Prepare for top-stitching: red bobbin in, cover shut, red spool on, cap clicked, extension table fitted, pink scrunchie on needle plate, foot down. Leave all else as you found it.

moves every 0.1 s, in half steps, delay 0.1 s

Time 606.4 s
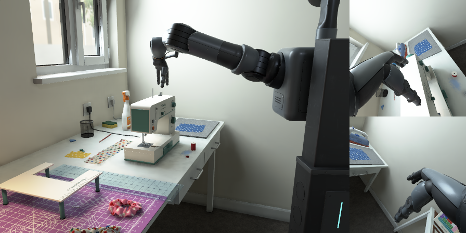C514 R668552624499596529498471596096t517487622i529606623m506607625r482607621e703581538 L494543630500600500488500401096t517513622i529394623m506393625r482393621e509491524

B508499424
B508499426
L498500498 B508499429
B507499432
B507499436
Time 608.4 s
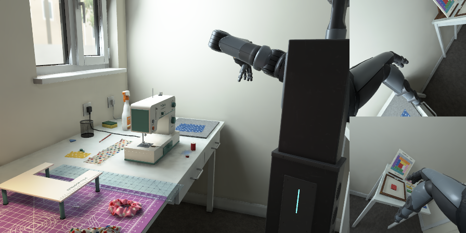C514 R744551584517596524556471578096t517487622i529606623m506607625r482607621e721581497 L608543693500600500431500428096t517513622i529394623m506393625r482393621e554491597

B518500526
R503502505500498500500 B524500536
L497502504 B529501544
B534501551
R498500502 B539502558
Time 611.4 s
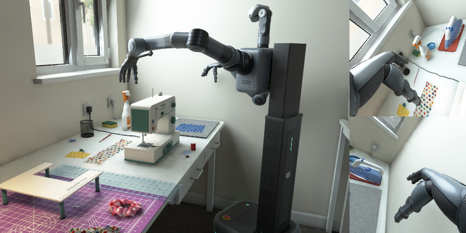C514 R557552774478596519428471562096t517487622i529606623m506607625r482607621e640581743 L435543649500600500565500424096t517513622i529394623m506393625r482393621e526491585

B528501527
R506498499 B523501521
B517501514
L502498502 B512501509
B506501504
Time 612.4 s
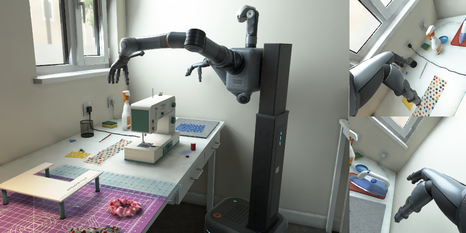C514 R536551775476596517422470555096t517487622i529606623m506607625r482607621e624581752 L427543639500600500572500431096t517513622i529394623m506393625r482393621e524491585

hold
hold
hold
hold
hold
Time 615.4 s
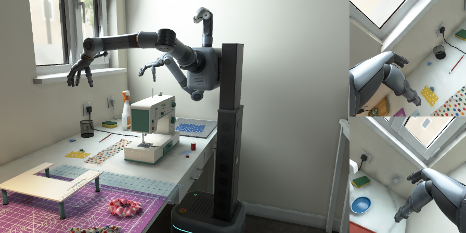C514 R452551774472596510410471532096t517487622i529606623m506607625r482607621e543581776 L384543614500600500588500453096t517513622i529394623m506393625r482393621e492491588

hold
hold
hold
hold
B500500500
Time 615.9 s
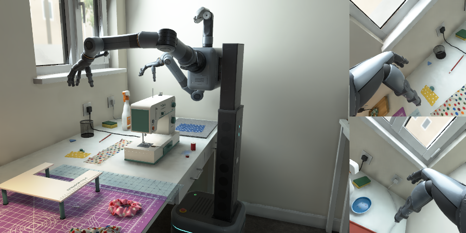C514 R452552774472596510410471531096t517487622i529606623m506607625r482607621e543581776 L384543614500600500588500453096t517513622i529394623m506393625r482393621e492491588

Lr500502500
Lr502520501
Lr504551488
Lr505561459
Lr503542450
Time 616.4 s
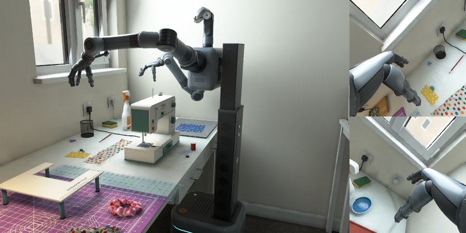C514 R452552774472596510410471531096t517487622i529606623m506607625r482607621e543581776 L384543614500600500588500453096t517513622i529394623m506393625r485432616e492491588

hold
hold
Lr500501494
L500502500t500497501i500502501m500503500r500500495
L500508500t500492502i499508501m500508500
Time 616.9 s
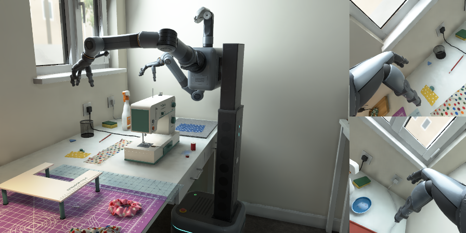C514 R452552774472596510410471531096t517487622i529606623m506607625r482607621e543581776 L384543614500600500588500453096t517513622i529394623m506393625r487461569e492491588

L498516500t500488502i499511501m500512500
L496528497t500490501i499512500m500512500
L494542497t500489500i499511500m500512500
L492554497t500491500i499512500m500512500
L491562495t500490500i499512500m500512500
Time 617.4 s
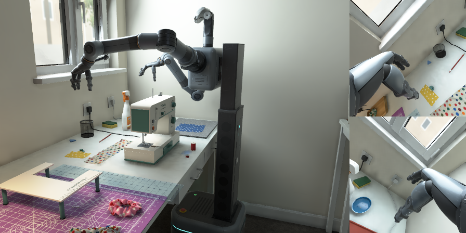C514 R452552774472596510410471531096t517487622i529606623m506607625r482607621e543581776 L383551614500600500588500453070t517497624i527411625m506410625r487460567e490492588

L491566495t500489500i499511500m500512500
L491568495t500491500i499512500m500512500
L490568497t500491500i500505500m500507500
L490566497t500491500i499505500m500505500
L491566495t500498499i500503499m500503499
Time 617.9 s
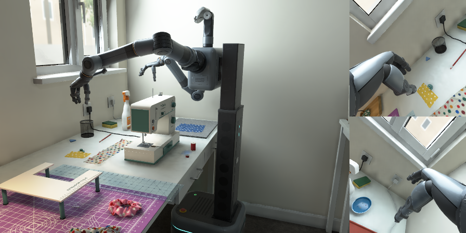C514 R452552774472596510410471531096t517487622i529606623m506607625r482607621e543581776 L380569612500600500588500453039t517483624i526427625m506427625r487460567e484496590

L491566495t501486497i499511498m500510498r500499498
L491566495t500497500i500501500m500501500r500499500
L491566495t500488498i500504500m500504499r500500499
L491568495500502500500t499503501i500496501m500496501r500500501
L490566497
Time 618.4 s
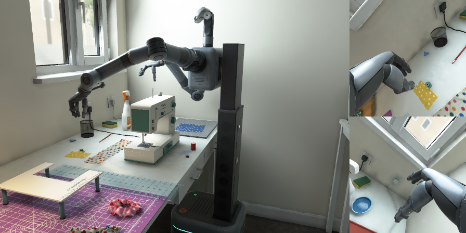C514 R452552774472596510410471531096t517487622i529606623m506607625r482607621e543581776 L377587611500600499588500453021t517471623i525433624m506433623r487460566e477504593

L490566497m500497501e469530518
L491566495
L488564496
L491564495
L493556495
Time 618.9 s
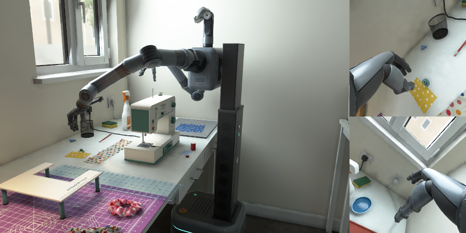C514 R452552774472596510410471531096t517487622i529606623m506607625r482607621e543581775 L374605609500600499588500453029t517476624i526430625m506430624r487460566e470514598

L494544497
L496530497
L496518499
L498508500502500500500
L500502500
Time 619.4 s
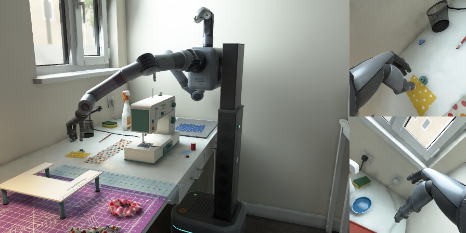C514 R452552774472596510410471531096t517487622i529606623m506607625r482607621e543581776 L373614609500600499588500453030t517476624i526430625m506430624r487460566e467520600

hold
hold
hold
hold
L501508504
L505518509
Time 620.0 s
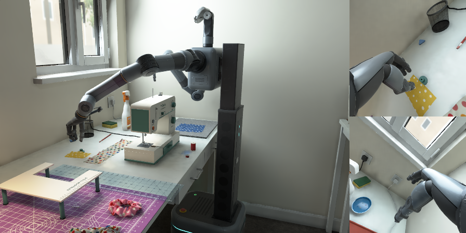C514 R452552774472596510410471531096t517487622i529606623m506607625r482607621e543581776 L373615609500600500588500453030t517476624i526430625m506430624r487460566e467521600

L508530515
L510538517
L510540517e490514513
L507536511e492514513
L501522506e495516507
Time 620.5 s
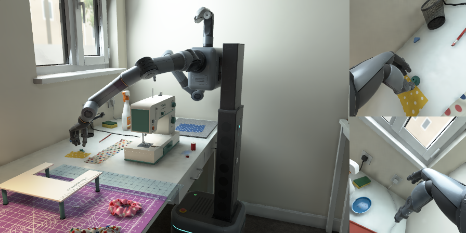C514 R452552774472596510410471531096t517487622i529606623m506607625r482607621e543581775 L375624613500600500588500453030t517476624i526430625m506430624r487460566e466525603

L502514502
hold
hold
L502500500
hold
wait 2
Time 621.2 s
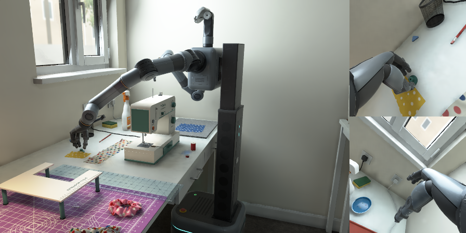C514 R452552774472596510410471531096t517487622i529606623m506607625r482607621e543581776 L375626613500600500588500453030t517476624i526430625m506430624r487460566e466526603

L500500500
L500502500
L500506500
L500508500
L500508502
L500508502
L500508500
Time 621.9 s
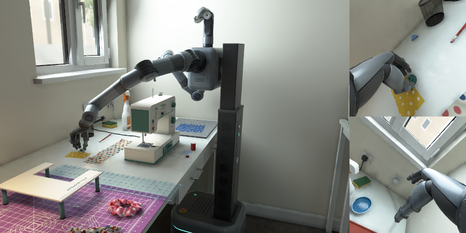C514 R452552774472596510410471531096t517487622i529606623m506607625r482607621e543581776 L375628613500600500588500453030t517476624i526430625m506430624r487460566e466528604

L500506500
L500506500
L502508500
L502508500
L500508500
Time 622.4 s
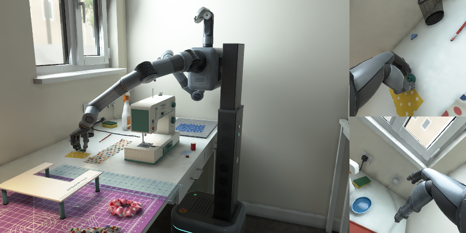C514 R452552774472596510410471531096t517487622i529606623m506607625r482607621e543581776 L375630613500600500588500453030t517476624i526430625m506430624r487460566e465530604

L500506500
L500506500
L500500500
hold
hold
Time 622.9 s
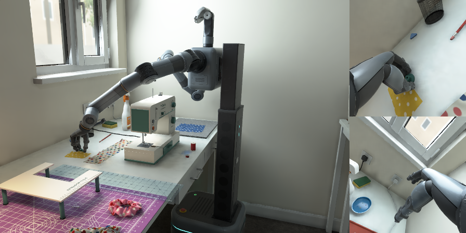C514 R452552774472596510410471531096t517487622i529606623m506607625r482607621e543581776 L375631613500600500588500453030t517476624i526430625m506430624r487460566e465530604

hold
Li500499500
hold
L498498500
L496494499
L494492499
hold
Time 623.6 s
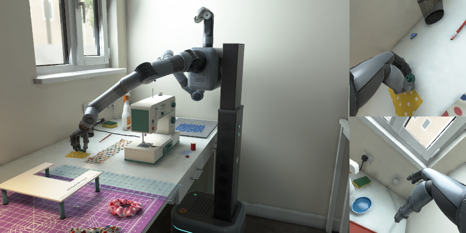C514 R452552774472596510410471531096t517487622i529606623m506607625r482607621e543581776 L374630613500600500588500453030t516476624i526430624m506430624r487460566e465530605

L500498500
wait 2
Lt500495500i500504500m500505500
hold
Lt500495500i500504500m500505500
Lt500496500i500504500m500505500
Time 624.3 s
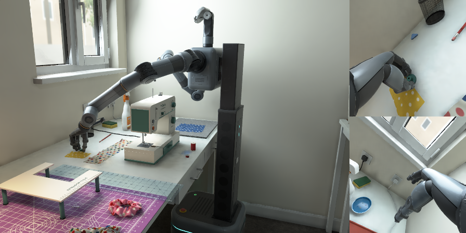C514 R452552774472596510410471531096t517487622i529606623m506607625r482607621e543581776 L374630613500600500588500453022t517472624i525433624m506434625r487460566e465530605

Lt500496500i500504500m500505500
Lt500496500i500505500m500505500
Lt500496500i500505500m500505500
Lt500496500i500505500m500505500
Li500505500m500505500
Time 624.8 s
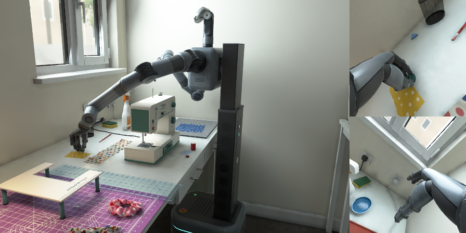C514 R452552774472596510410471531096t517487622i529606623m506607625r482607621e543581776 L374630613500600500588500453010t517467624i525440625m506441625r487460566e465530605

Lt500497499i500501499m500501499
Lt501488496i500506498m500505497r500500499
Lt502481494i499509497m500509496r500500497
Lt502480493i499510497m500510496
Lr500500497
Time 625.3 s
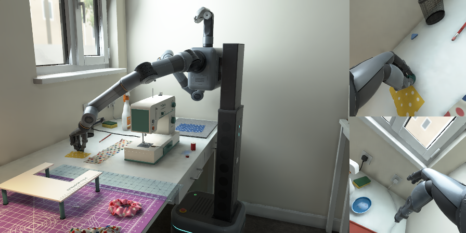C514 R452552774472596510410471531096t517487622i529606623m506607625r482607621e543581776 L374630613500600500588500453006t517465623i525442625m506444625r487459564e465530605

Lr500500497
hold
Lr500500497
hold
L501500504r500499497
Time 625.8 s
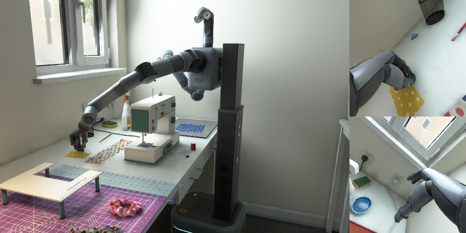C514 R452552774472596510410471531096t517487622i529606623m506607625r482607621e543581775 L374630613500600500588500453005t517464623i525442625m506444625r487459560e465530605

L503498508
L504498513
L506496517r500499498
L507494521
L505490521
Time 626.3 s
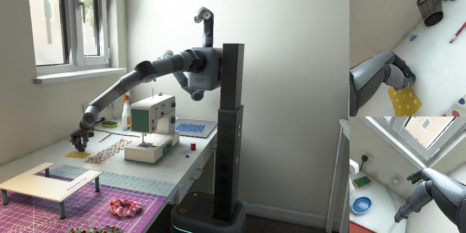C514 R452552774472596510410471531096t517487622i529606623m506607625r482607621e543581776 L375629616500600500588500453005t517464623i525442625m506444625r487458557e465527604

L506486517
L504484515
L505490509
L503494505
L502496502
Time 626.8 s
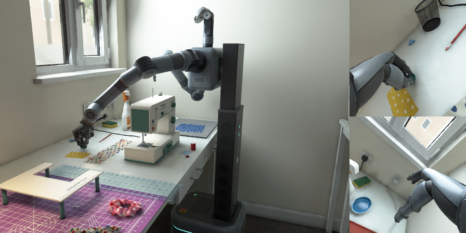C514 R452552774472596510410471531096t517487622i529606623m506607625r482607621e543581776 L376627619500600500588500453005t517464623i525442625m506444625r486458556e465523603

hold
hold
L502488500
L502474500
L502454498
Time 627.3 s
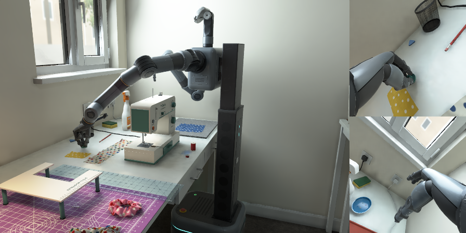C514 R452552774472596510410471531096t517487622i529606623m506607625r482607621e543581776 L376624620500600500588500453005t517464623i525442625m506444625r486458556e466520602

L504438499
L506420499e521436483
L506406499
L504398499
L506398499
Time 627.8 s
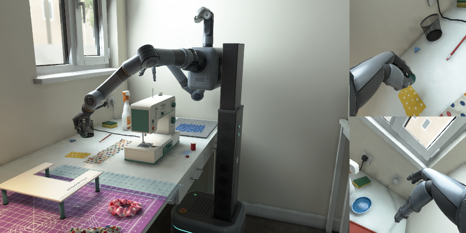C514 R452552774472596510410471531096t517487622i529606623m506607625r482607621e543581775 L378604619500600500588500453005t517464623i525442625m506444625r486458556e472505597

L506398499498500500500
L508400497
L508398499
L510398499
L512398498
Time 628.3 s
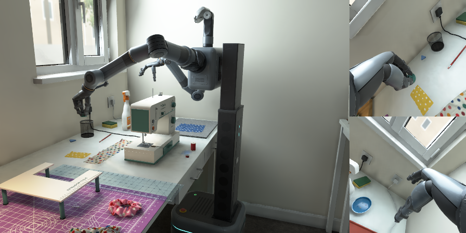C514 R452552774472596510410471531096t517487622i529606623m506607625r482607621e543581775 L380577619500600500588500453005t517464623i525442625m506444625r486458556e483496591

L515400496
L515400496
L517400496
L517400496
L514404498500498500500
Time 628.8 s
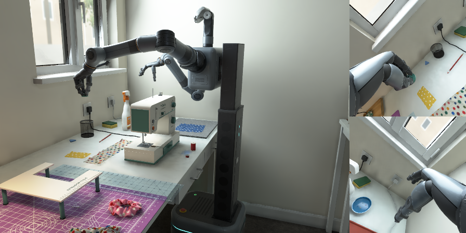C514 R452552774472596510410471531096t517487622i529606623m506607625r482607621e543581775 L385550618500600500588500453005t517464623i525442625m506444625r486458556e492491587

L512416498
L510430497
L508450499
L504466499
L502484498
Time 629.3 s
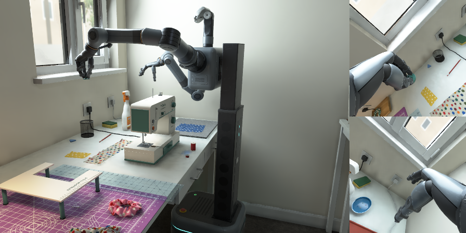C514 R452552774472596510410471531096t517487622i529606623m506607625r482607621e543581775 L388531618500600500588500453005t517464623i525442625m506444625r486458556e495490587

hold
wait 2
Rm500493500r500499500
Rm500467495r502480501
Rm500445474r504449488
Ri500499500m500449458r505438458
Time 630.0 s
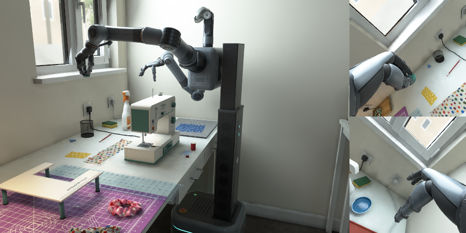C514 R452552774472596510410471531091t517487622i529606623m506584622r483593622e543581775 L388530617500600500588500453005t517464623i525442625m506444625r486458556e495490587

Rm500472462r503459448
Rm500492479
Rm500498492r500498487
Rm500499494r500500495
R500500498m500500496
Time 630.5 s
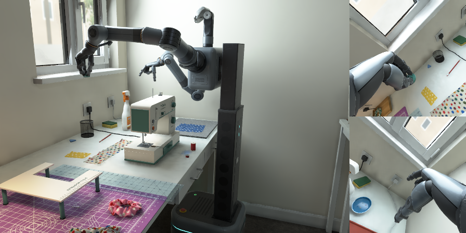C514 R452552774472596510410471531071t517487622i529605624m506544578r487540570e543581775 L388530617500600500588500453005t517464623i525442625m506444625r486458556e495490587

R497498490
R495496477502500502500r500500499
R492496458501500506500
R488494442503500508500
R487492436503500508500
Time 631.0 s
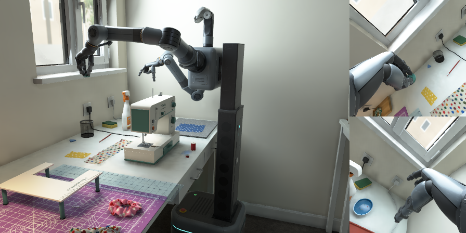C514 R450551767469595510411468531071t517487622i529605624m506544575r487540567e541581773 L388530618500600500588500453005t517464623i525442625m506444625r486458556e495490587

R486492438503500506500e482492500
R488494452501500506500e484488514
R494498471e490490515
R498498488500500502500e495496507
hold
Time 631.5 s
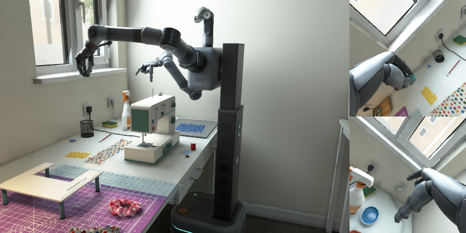C514 R447549755465593512412463531071t517487622i529605624m506544575r487540567e538579774 L388530617500600500588500453005t517464623i525442625m506444625r486458556e495490587

R500500500
hold
B499500500
B491500499
B477500498
B462500497
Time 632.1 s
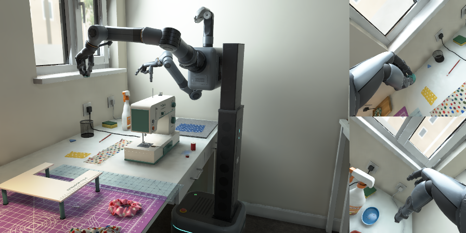C514 R448550754465593512412463531071t517487622i529605624m506544575r487540567e542579773 L389531617500600500588499453005t517464623i525442625m506444625r486458556e499490585

B451500496
B445500495
B445500495
B451500495
B463500496
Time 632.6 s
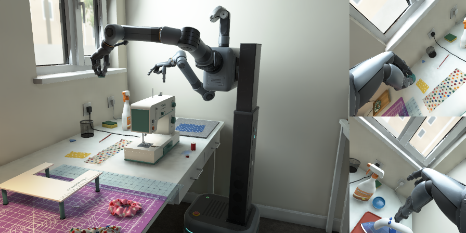C514 R476549744464593513413462532071t517487622i529605624m506544575r487540567e568579762 L415529607500600500588500452005t517464623i525442625m506444625r486458556e522490575

B478500498
B491500498
B495500494
R494504503 B491500485
B483501475
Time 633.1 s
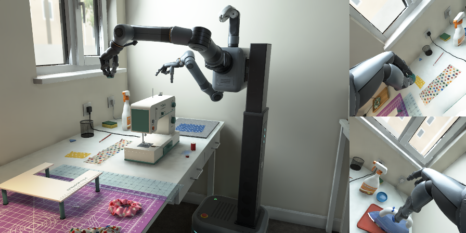C514 R484550742465593513414463534071t517487622i529605624m506544575r487540567e577579759 L421530607500600500587500450005t517464623i525442625m506444625r486458556e527490573

L510492499 B476501465
R512494500 L510492501 B470501457
B465502451
B459502442
B455503436
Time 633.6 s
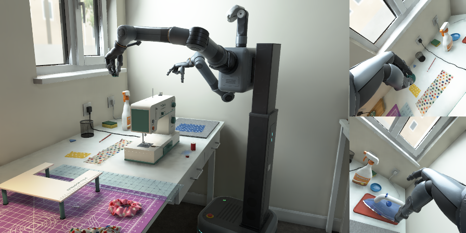C514 R509549751467593519420462546071t517487622i529605624m506544575r487540567e606579752 L426530628500600500578500438005t517464623i525442625m506444625r486458556e525490578

L502498500 B451503431
B449504427
R504498499 B446504424
L500500500500502500500 B443504420
R500500500 B442505419
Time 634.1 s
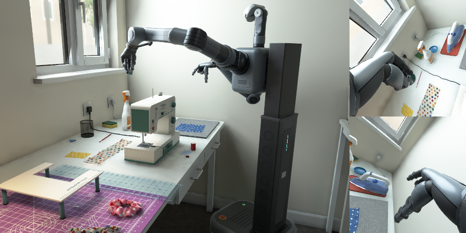C514 R556549757474593527435462566071t517487622i529605624m506544575r487540567e651579731 L442530661500600500558500419005t517464623i525442625m506444625r486458556e524490586

B443505418
B443505420
B444504423
B445504425
B448504427
